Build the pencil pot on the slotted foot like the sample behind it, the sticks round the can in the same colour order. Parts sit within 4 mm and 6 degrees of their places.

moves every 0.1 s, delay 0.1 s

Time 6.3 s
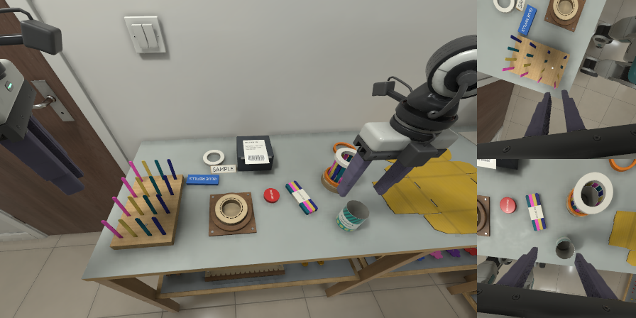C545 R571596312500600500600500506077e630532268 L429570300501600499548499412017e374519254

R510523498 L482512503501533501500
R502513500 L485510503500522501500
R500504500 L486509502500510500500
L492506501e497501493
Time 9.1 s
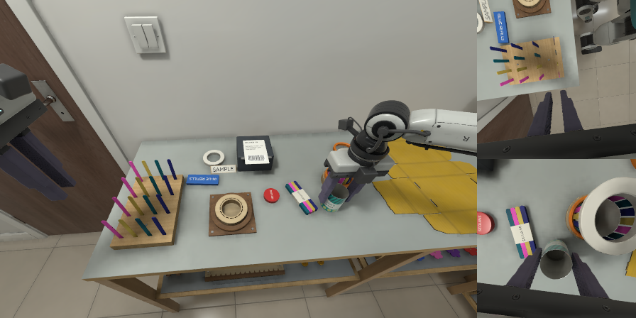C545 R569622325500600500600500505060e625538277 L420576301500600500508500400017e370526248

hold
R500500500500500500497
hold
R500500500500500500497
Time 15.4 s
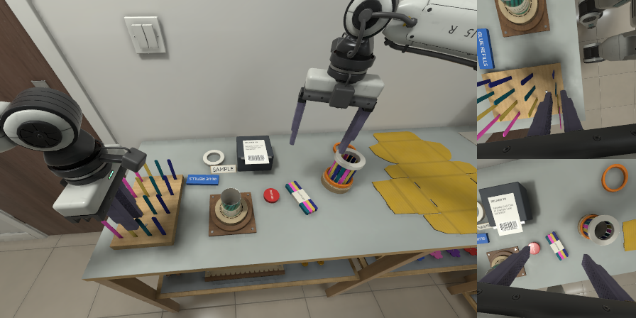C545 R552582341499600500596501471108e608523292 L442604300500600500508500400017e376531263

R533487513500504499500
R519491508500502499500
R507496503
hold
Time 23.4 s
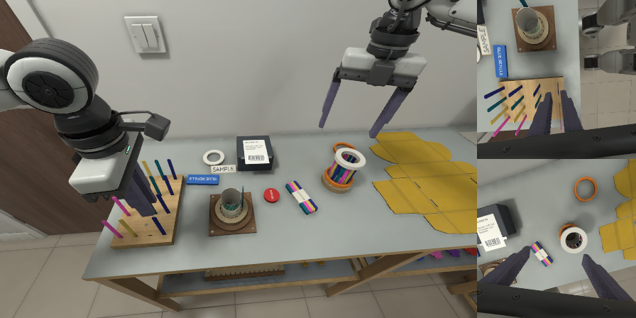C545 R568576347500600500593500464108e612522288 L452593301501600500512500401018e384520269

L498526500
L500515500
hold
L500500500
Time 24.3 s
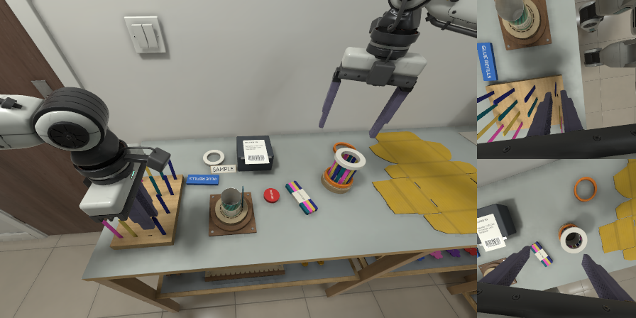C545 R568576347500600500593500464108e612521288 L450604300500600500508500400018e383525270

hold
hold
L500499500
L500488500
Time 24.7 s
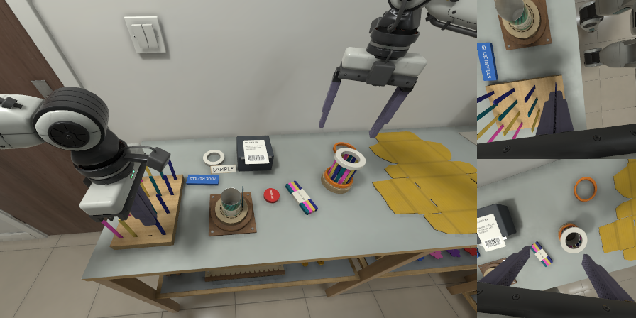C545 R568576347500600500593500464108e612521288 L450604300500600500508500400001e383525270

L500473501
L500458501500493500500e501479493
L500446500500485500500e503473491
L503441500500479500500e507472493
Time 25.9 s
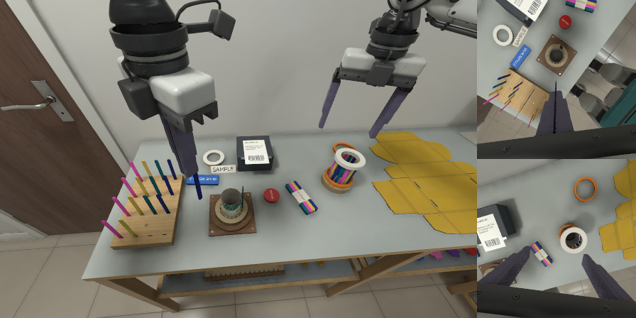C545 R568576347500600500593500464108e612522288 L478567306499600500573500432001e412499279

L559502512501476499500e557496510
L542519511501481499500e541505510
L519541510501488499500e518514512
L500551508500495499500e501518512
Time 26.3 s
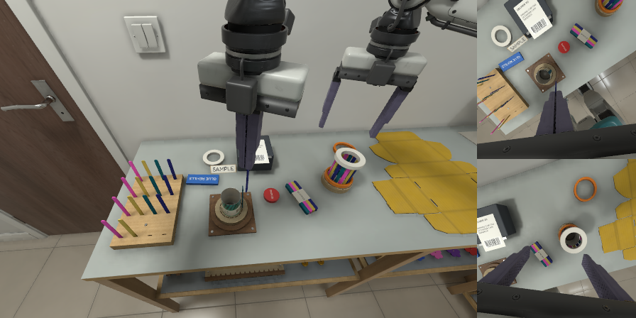C545 R568576347500600500593500464108e612521288 L505570311499600500594501465001e435497284

L491550505500499499500
L491540503
L495528502
L498515501
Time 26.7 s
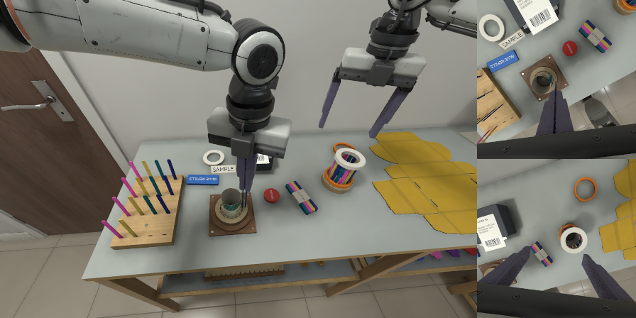C545 R568576347500600500593500464108e612522288 L504591313500600500595500470001e435506289

L499505500
hold
hold
hold
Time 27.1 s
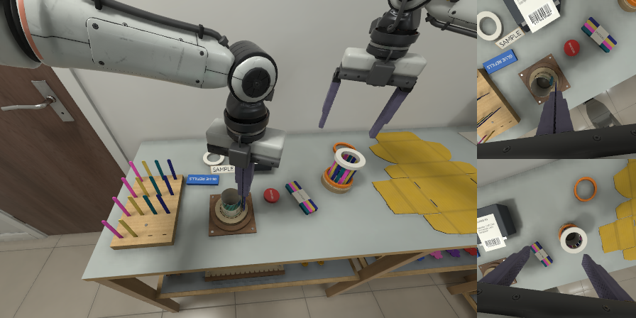C545 R568576347500600500593500464108e612522288 L503595314500600500595500469001e435507290

L498501501
L496502501
L496503501
L498503502
L499503502
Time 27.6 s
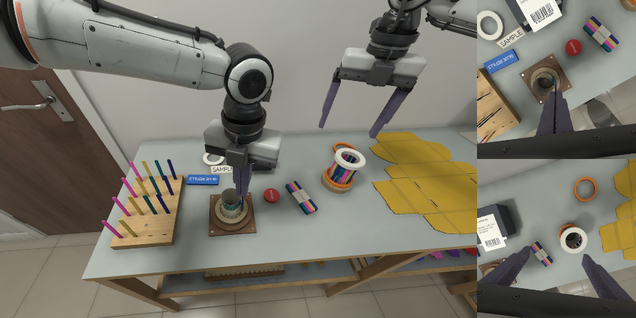C545 R568576347500600500593500464108e612522288 L502596314500600500595500469001e434508290

L500504502
L500505501
L500505500
L500505499
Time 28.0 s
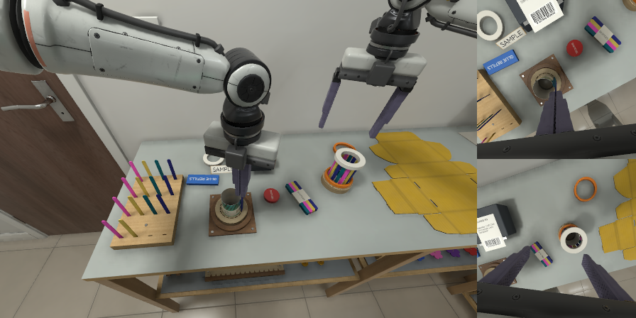C545 R568576347500600500593500464108e612522288 L502598315500600500595500469001e434509291

L500505500
L500505500
L500505500e502499500
L500506500
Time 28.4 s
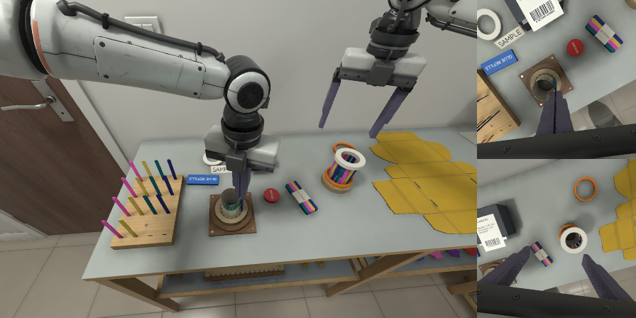C545 R568576347500600500593500464108e612522288 L502600315500600500595500469001e434510291

L500505500
L500504500
L500502500
hold
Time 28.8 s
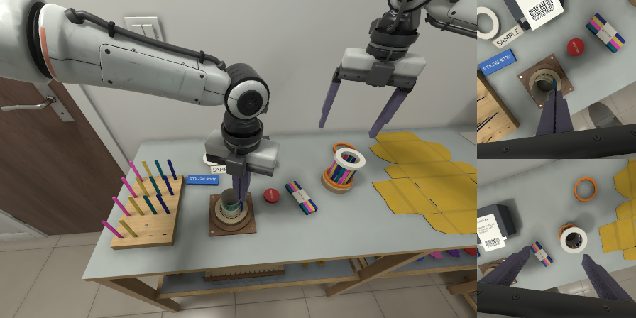C545 R568576347500600500593500464108e612522288 L502603315500600500595500469001e434510292

hold
L500500500500500500517
hold
hold
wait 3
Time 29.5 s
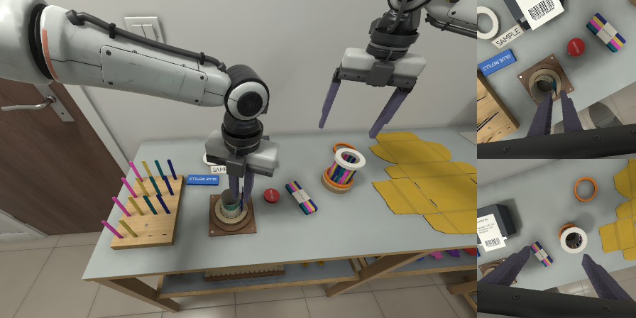C545 R568576347500600500593500464108e612522288 L502603315500600500595500469018e434511292

L500495500
L499482500500503500500
L492471498500509500500
L472473494500519500500e470488489
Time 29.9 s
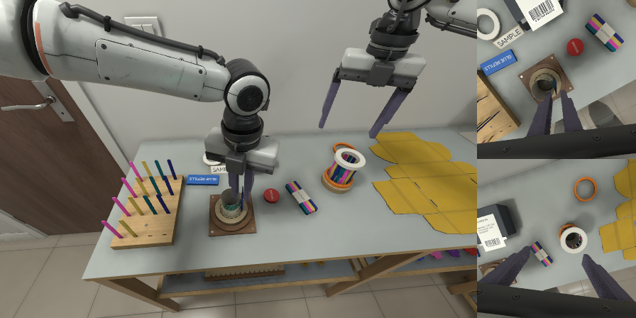C545 R568576347500600500593500464108e612522288 L502599315500600500595500467018e434509291

L454481490500527500500e453492485
L444491487500529500500e444500483
L440498486500528500500e443506479
L439501486499527501500e444509475
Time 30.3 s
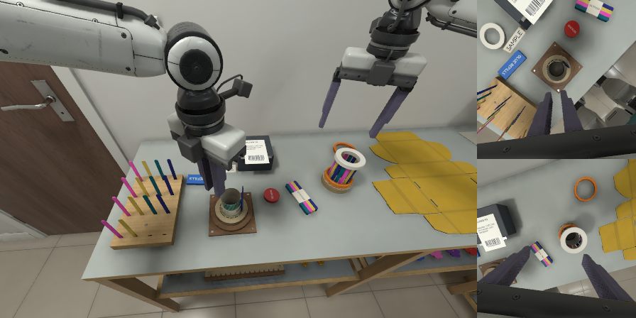C545 R568576347500600500593500464108e612521288 L487590312501600501580500440018e415506285

L439501486499527501500e447512471
L439500486499527501500e449514465
L439501486500527501500e453517461
L439502486500528501500e456520457
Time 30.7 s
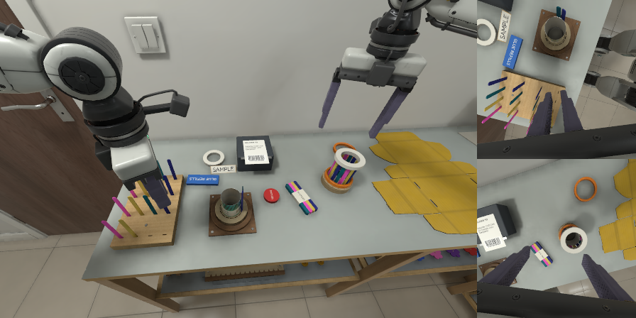C545 R568576347500600500593500464108e612522288 L457590305501600500544500410018e390511271

L445507487499525501500e464521460
L463521491499516502500
L481531496500507502500
L493530499500502501500
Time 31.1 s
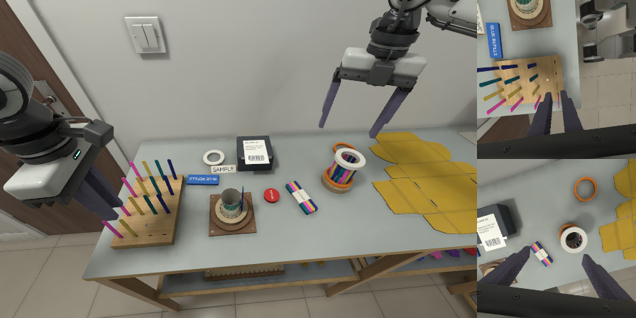C545 R568576347500600500593500464108e612522288 L436593300501600500512500401018e374521255

L498522500
L500512500
hold
hold
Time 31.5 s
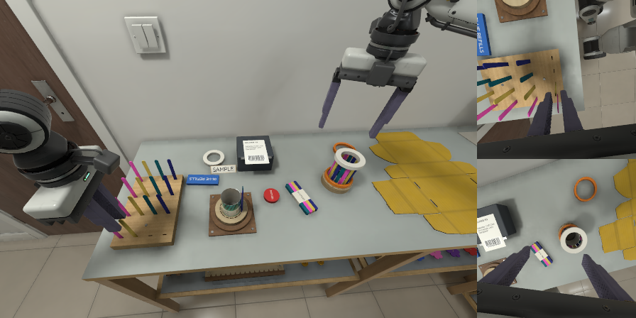C545 R568576347500600500593500464108e612522288 L433604299500600500508500400018e373525255

hold
L499499500500500500482
hold
L500500500
hold
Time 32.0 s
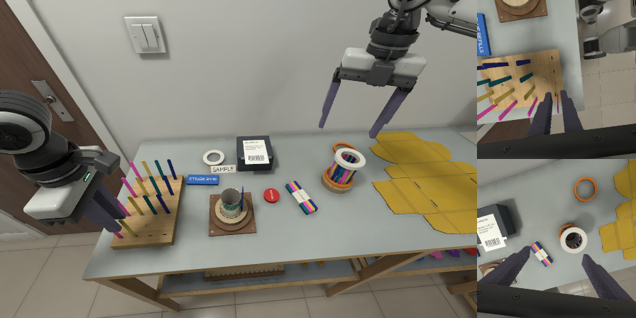C545 R568576347500600500593500464108e612522288 L432604299500600500508500400018e373525255

hold
hold
L500496500
L500482500
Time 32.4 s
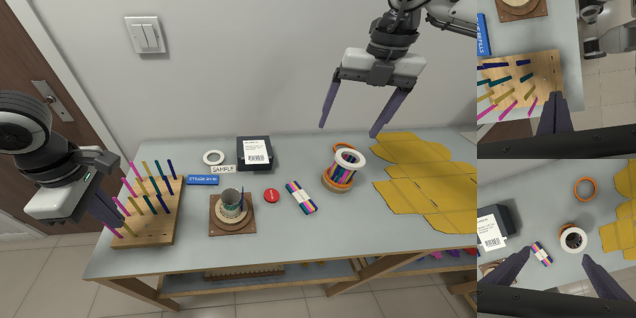C545 R568576347500600500593500464108e612522288 L433604299500600500508500400001e373525255

L500467500500499500500e501485494
L500453500500494500500
L501443501500490500500
L504441501499487500500
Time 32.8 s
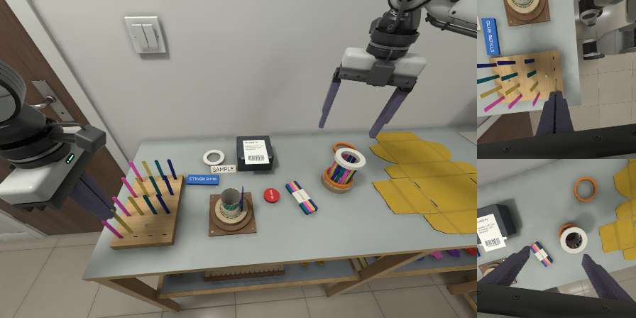C545 R568576347500600500593500464108e612522288 L432594299500600500510500401001e373519252

L514448501499485500500e514474506
L535467503500485500500e524470518
L552485506500485500500e534471530
L560496507499485500500e541475535
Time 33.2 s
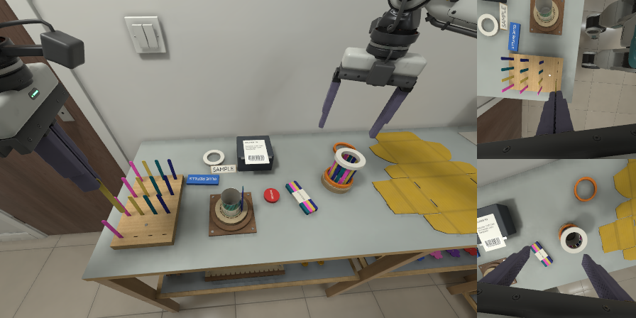C545 R568576347500600500593500464108e612522288 L440569300500600501533500406001e380508255

L561500507500486500500e545478533
L561500506500487499500e547481530
L561500506500486499500e549484526
L561501507500486499500e552487523
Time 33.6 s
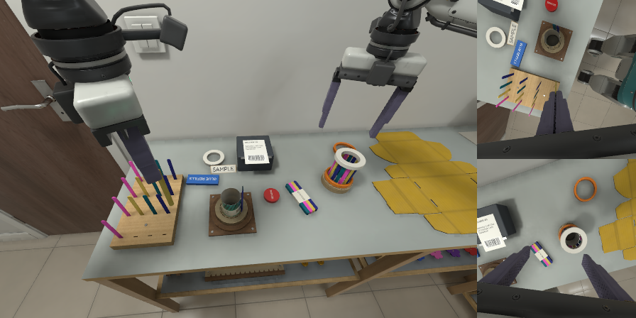C545 R568576347500600500593500464108e612521288 L467567303499600500553500415001e400498270

L561501507501486499500e554490519
L561501507501486499500e555493516
L555508507500487499500e550499514
L535528510500491499500e533509514
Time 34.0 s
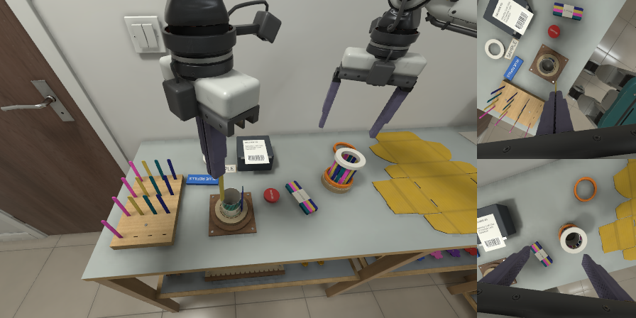C545 R568576347500600500593500464108e612521288 L494567305499600500570501429001e424493279

L513546512501495499500e514517515
L498551511e501520514
L493547509e496519512
L494535506e497514508
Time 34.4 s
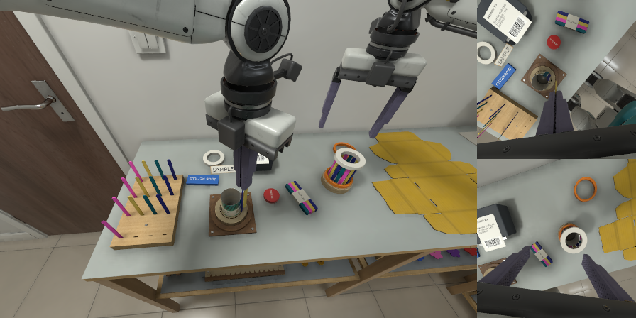C545 R568576347500600500593500464108e612522288 L502584309499600500576500436001e434499285

R500500500 L497523503
L499511501
hold
hold
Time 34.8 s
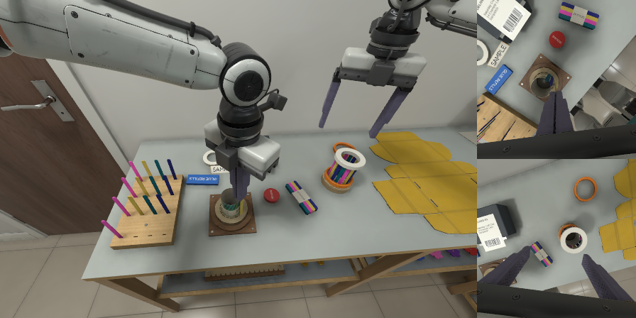C545 R568576347500600500593500464108e612522288 L501595311500600500576500435001e434503288

L499500500
L498502501
L497503503
L498503503
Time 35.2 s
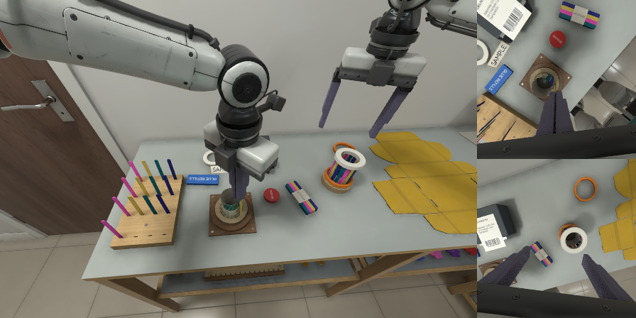C545 R568576347500600500593500464108e612521288 L500596311500600500576500435001e433503288

L499503503
L500504502
L500505501
L500505500
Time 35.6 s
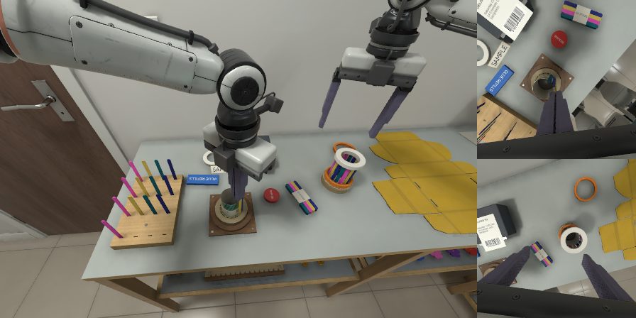C545 R568576347500600500593500464108e612521288 L500598313500600500576500435001e433505289

L500505500
L500506500
L500505500
L500505499
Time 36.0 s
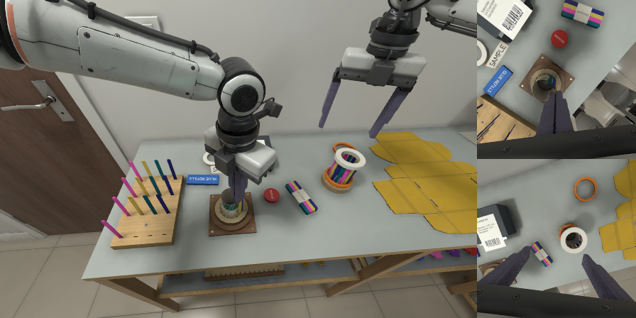C545 R568576347500600500593500464108e612521288 L500600313500600500576500435001e433506289

L500505500
L500505500
L500505500
hold
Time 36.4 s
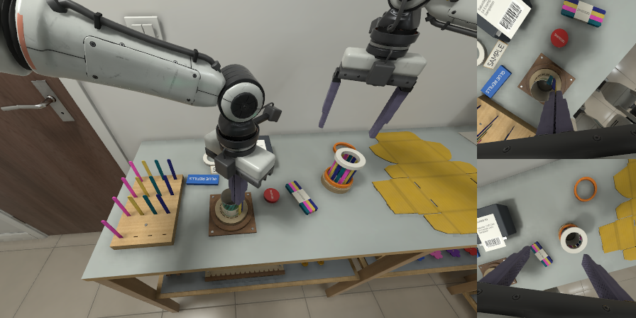C545 R568576347500600500593500464108e612521288 L500602312500600500576500435001e434507290

L500501500
hold
hold
L500500500500500500517
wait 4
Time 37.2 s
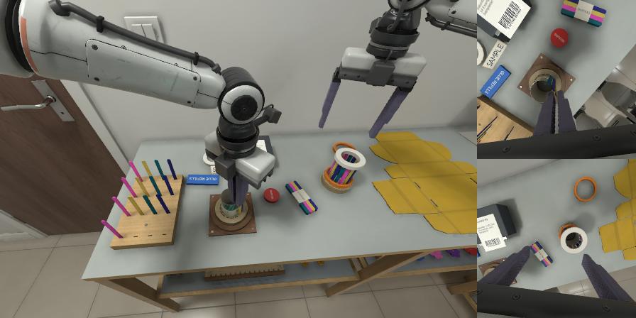C545 R568576347500600500593500464108e612521288 L500603312500600500576500435017e434507290

hold
L500495500
L499482500500502500500e497491495
L492473499500505500500e489487492
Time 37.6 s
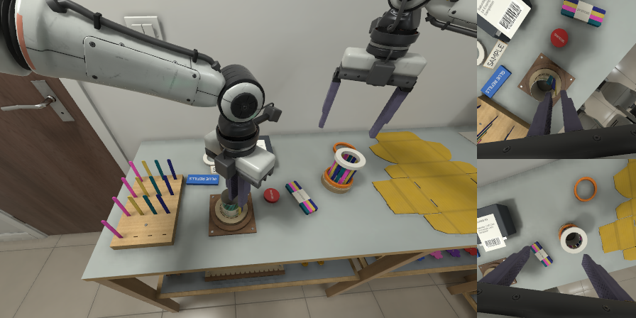C545 R568576347500600500593500464108e612521288 L500601312500600500576500435018e433507290

L475472496500511500500e472488489
L458479492499516500500e457491485
L448490490499517500500e448497482
L443498489500516500500e447503480
